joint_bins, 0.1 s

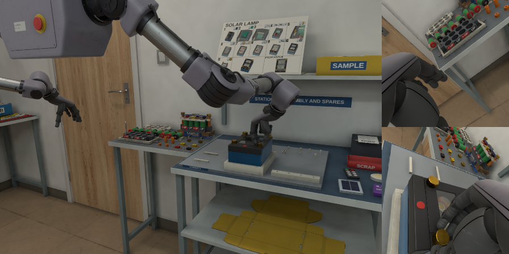R joints 13 43 74 77 -79 -72, 459 -490 128, 0 0 -100, 52 85 0, 22, tips 15 27 124, 22 65 125, 5 64 125, -11 40 66, -27 38 60. L joints -53 51 136 0 -46 51, 275 360 178, 0 0 -100, -100 0 0, 96, tips 15 12 123, 26 -105 124, 5 -106 125, -16 -106 122, -40 -102 103. Torso joints 569. Base. Camera -596 -771 451, 85 47 -23, 48 -88 -3

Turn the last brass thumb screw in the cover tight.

128 128 128 128 128 128 43 127 130 128 128 127 128 128 126 128 128 128 128 128 128 128 128 128 128 128 128 128 255 128 128 128 128 128 128 128 128 128 128 128 128 128 128 128 128 128 128 128
